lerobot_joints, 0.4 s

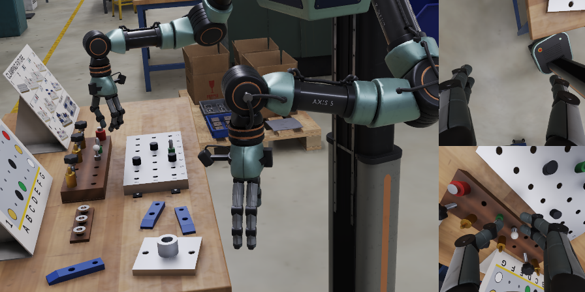R joints 6 36 83 36 -92 -124, 442 -462 94, -1 1 -100, -50 86 1, 27, tips 0 -23 146, 12 22 147, -12 21 147. L joints -9 39 116 40 -102 74, 371 371 162, 0 1 -100, -55 -84 0, 126, tips 0 75 145, 12 -74 147, -12 -74 147. Torso joints 943. Base. Camera 761 1272 692, -33 -87 -37, -92 38 -6
{"right_j1.pos": 6.3, "right_j2.pos": 35.7, "right_j3.pos": 83.4, "right_j4.pos": 35.7, "right_j5.pos": -91.5, "right_j6.pos": -124.0, "right_grip.pos": 21, "right_thumb_x.pos": 0.0, "right_thumb_y.pos": -22.6, "right_thumb_z.pos": 145.5, "right_index_x.pos": 11.5, "right_index_y.pos": 21.6, "right_index_z.pos": 146.8, "right_middle_x.pos": -11.5, "right_middle_y.pos": 21.2, "right_middle_z.pos": 146.6, "left_j1.pos": -8.5, "left_j2.pos": 39.5, "left_j3.pos": 116.2, "left_j4.pos": 39.6, "left_j5.pos": -101.7, "left_j6.pos": 73.6, "left_grip.pos": 100, "left_thumb_x.pos": 0.0, "left_thumb_y.pos": 75.1, "left_thumb_z.pos": 145.5, "left_index_x.pos": 11.5, "left_index_y.pos": -74.1, "left_index_z.pos": 146.5, "left_middle_x.pos": -11.5, "left_middle_y.pos": -74.1, "left_middle_z.pos": 146.5, "t1.pos": 943.5, "forward.pos": 0.0, "left.pos": 0.0, "turn_left.pos": 0.0}

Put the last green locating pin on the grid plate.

{"right_j1.pos": 16.6, "right_j2.pos": 29.5, "right_j3.pos": 61.6, "right_j4.pos": 28.5, "right_j5.pos": -81.5, "right_j6.pos": -132.8, "right_grip.pos": 22, "right_thumb_x.pos": 0.0, "right_thumb_y.pos": -22.7, "right_thumb_z.pos": 145.5, "right_index_x.pos": 11.5, "right_index_y.pos": 22.1, "right_index_z.pos": 146.8, "right_middle_x.pos": -11.5, "right_middle_y.pos": 21.2, "right_middle_z.pos": 146.5, "left_j1.pos": -8.8, "left_j2.pos": 39.8, "left_j3.pos": 116.5, "left_j4.pos": 39.9, "left_j5.pos": -101.5, "left_j6.pos": 73.8, "left_grip.pos": 100, "left_thumb_x.pos": 0.0, "left_thumb_y.pos": 75.2, "left_thumb_z.pos": 145.4, "left_index_x.pos": 11.5, "left_index_y.pos": -74.1, "left_index_z.pos": 146.5, "left_middle_x.pos": -11.5, "left_middle_y.pos": -74.1, "left_middle_z.pos": 146.5, "t1.pos": 943.5, "forward.pos": -0.1, "left.pos": 0.0, "turn_left.pos": 0.0}
